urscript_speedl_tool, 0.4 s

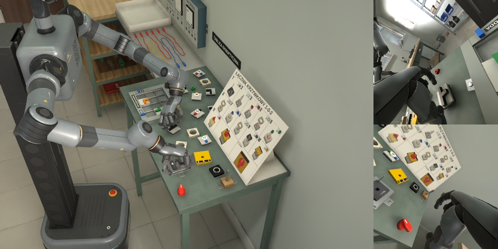R -33 1150 1012, 18 93 -31, 96 -10 25, 39, tips 17 8 116, 27 84 117, 6 44 75, -13 40 67. L -69 1256 1373, 27 92 -29, 62 6 78, 34, tips 17 -12 111, 27 -81 113, 6 -44 75, -13 -40 66. Camera 1292, 0 67 74, 100 1 0

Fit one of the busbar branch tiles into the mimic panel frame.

speedl(in_tool([0.000, 0.000, 0.000, 0.00, 0.00, 0.00]), a=5) # right
rq_move(152) # right
set_thumb([0.000, 0.000, 0.000]) # right
set_index([0.000, 0.000, 0.000]) # right
set_middle([0.000, 0.000, 0.000]) # right
set_ring([0.000, 0.000, 0.000]) # right
speedl(in_tool([0.010, 0.003, 0.030, 0.00, 0.00, 0.00]), a=5) # left
rq_move(165) # left
set_thumb([0.000, 0.000, 0.000]) # left
set_index([0.000, 0.000, 0.000]) # left
set_middle([0.000, 0.000, 0.000]) # left
set_ring([0.000, 0.000, 0.000]) # left
